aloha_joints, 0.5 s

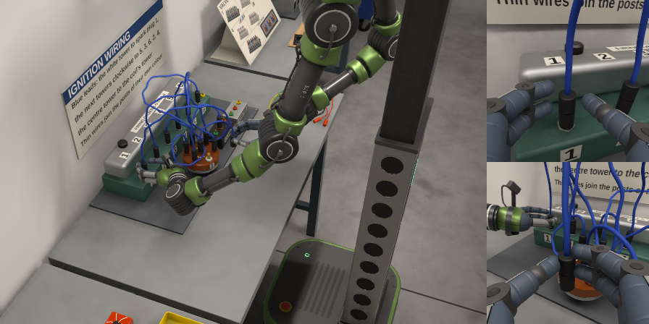R joints -49 -24 92 119 -18 -33, 373 76 167, 90 41 -17, 43 -89 14, 10, tips 0 -15 144, 12 12 145, -12 12 145. L joints 25 10 49 85 -78 -26, 604 249 113, 94 -28 -19, -30 -95 -6, 28, tips 0 23 146, 12 -22 147, -12 -22 147. Torso joints 824. Base. Camera -203 1419 1420, 28 -68 -68, -93 -38 0
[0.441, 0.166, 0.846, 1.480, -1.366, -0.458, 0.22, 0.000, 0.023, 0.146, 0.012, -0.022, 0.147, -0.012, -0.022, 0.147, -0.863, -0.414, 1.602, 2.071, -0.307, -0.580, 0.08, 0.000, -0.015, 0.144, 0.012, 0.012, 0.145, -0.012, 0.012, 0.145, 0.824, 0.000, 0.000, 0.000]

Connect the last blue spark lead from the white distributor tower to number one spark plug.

[0.493, 0.038, 1.114, 1.432, -1.428, -0.324, 0.22, 0.000, 0.023, 0.146, 0.012, -0.021, 0.146, -0.012, -0.022, 0.147, -0.992, -0.382, 1.622, 1.770, -0.050, -0.199, 0.00, 0.000, 0.000, 0.138, 0.012, -0.004, 0.138, -0.012, -0.003, 0.138, 0.824, 0.000, 0.000, 0.000]
